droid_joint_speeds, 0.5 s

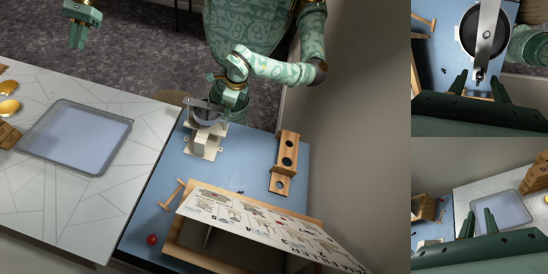R joints 71 61 -39 97 85 -87 -131, 617 -409 434, 76 3 -65, 3 -100 -1, 22. L joints 77 23 -63 89 125 -140 -156, 511 116 278, 0 0 -100, -100 -2 0, 52. Torso joints 356. Base. Camera 1012 207 875, -49 -17 -85, -41 91 5

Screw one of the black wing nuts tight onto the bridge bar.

[0.00, 0.00, 0.00, 0.00, 0.00, 0.00, 0.00, 0.80, 0.17, 0.08, -0.27, 0.01, -0.04, 0.34, 1.37, 0.53, 0.000, 0.000, 0.000, 0.000]
